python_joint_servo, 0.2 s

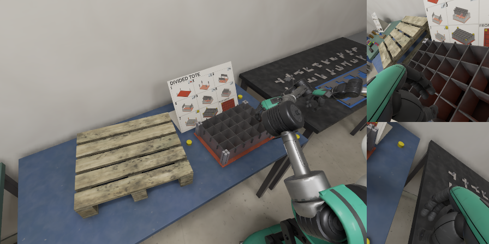R joints 115 66 -93 115 -111 72 -127, 558 -229 163, 0 0 -100, 100 0 0, 20, tips 15 29 124, 24 64 125, 6 64 125, -10 40 66, -22 39 60. L joints 131 2 -118 73 96 -105 134, 570 56 163, 2 8 -100, -26 -96 -9, 18, tips 15 -31 124, 24 -63 125, 6 -63 126, -10 -40 66, -21 -39 60. Torso joints 164. Base. Camera 9 627 858, 67 -19 -72, -28 -96 -1
right.servo_j([2.014, 1.145, -1.621, 2.006, -1.936, 1.251, -2.215])
right.gripper.move(0.020)
right.move_thumb(0.015, 0.029, 0.124)
right.move_index(0.024, 0.064, 0.125)
right.move_middle(0.006, 0.064, 0.125)
right.move_ring(-0.010, 0.040, 0.066)
right.move_little(-0.022, 0.039, 0.060)
left.servo_j([2.281, 0.034, -2.064, 1.278, 1.669, -1.839, 2.338])
left.gripper.move(0.018)
left.move_thumb(0.015, -0.031, 0.124)
left.move_index(0.024, -0.063, 0.125)
left.move_middle(0.006, -0.063, 0.126)
left.move_ring(-0.010, -0.040, 0.066)
left.move_little(-0.021, -0.039, 0.060)
torso.move(0.164)
base.move(0.000, 0.000, 0.000)

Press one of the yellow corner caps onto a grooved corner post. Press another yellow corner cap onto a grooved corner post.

right.servo_j([2.013, 1.147, -1.621, 2.001, -1.934, 1.248, -2.220])
right.move_little(-0.022, 0.039, 0.059)
left.servo_j([2.278, 0.028, -2.064, 1.268, 1.668, -1.841, 2.335])
left.move_thumb(0.015, -0.030, 0.124)
left.move_middle(0.006, -0.063, 0.125)
left.move_ring(-0.010, -0.041, 0.066)
base.move(-0.004, 0.018, -0.029)
